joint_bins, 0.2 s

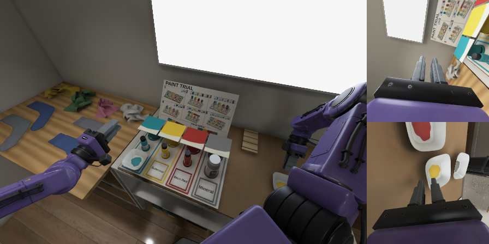R joints 152 59 -49 80 7 -87 -71, 176 -612 68, -38 45 -81, -51 62 59, 19. L joints 108 47 57 117 -59 32 48, 566 11 302, 64 -77 0, 0 0 -100, 18. Torso joints 764. Base. Camera 122 -39 683, 63 -33 -70, -47 -88 0

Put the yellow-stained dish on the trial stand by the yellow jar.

125 132 129 133 122 140 125 52 128 128 128 128 128 128 128 49 128 128 128 128
